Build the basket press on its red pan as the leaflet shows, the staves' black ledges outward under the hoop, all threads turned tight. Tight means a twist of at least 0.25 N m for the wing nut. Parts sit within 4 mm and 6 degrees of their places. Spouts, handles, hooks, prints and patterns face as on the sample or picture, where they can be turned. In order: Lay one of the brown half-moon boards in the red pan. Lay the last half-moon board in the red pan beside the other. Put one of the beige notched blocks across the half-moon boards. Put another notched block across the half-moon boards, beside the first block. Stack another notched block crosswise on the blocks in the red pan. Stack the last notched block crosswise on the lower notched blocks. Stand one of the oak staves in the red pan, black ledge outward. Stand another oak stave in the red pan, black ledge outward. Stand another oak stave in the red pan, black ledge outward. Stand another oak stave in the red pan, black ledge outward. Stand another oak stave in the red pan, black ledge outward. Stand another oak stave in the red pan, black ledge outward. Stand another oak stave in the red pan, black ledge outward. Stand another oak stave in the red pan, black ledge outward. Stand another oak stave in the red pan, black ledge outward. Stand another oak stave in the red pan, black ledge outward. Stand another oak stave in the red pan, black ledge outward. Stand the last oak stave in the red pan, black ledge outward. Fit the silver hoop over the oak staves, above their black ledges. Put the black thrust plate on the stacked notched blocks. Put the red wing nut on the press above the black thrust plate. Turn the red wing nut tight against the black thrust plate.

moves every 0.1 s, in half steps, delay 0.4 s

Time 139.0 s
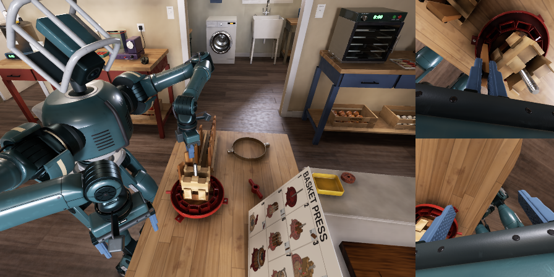C537 R449629315500600500417500445105e381570284 L479638402500600500540500409011e492573476

L503508497
L501510497
L500510500
L498510501
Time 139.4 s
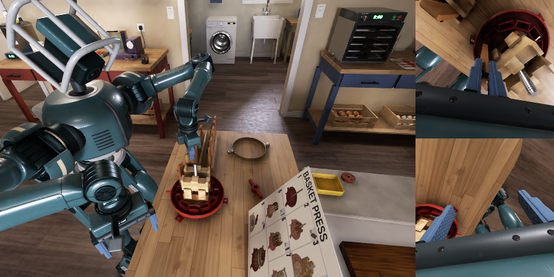C537 R449629315500600500417500445105e381570284 L479639401499600500541500409011e492574474

L498510501
L500510500
L500510500
L500510500
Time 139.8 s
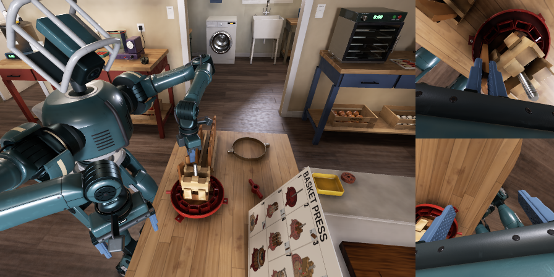C537 R449629315500600500417500445105e381570284 L480641400499600500541500409011e492575474

L500510500
L500510500
L500510500
L500508500
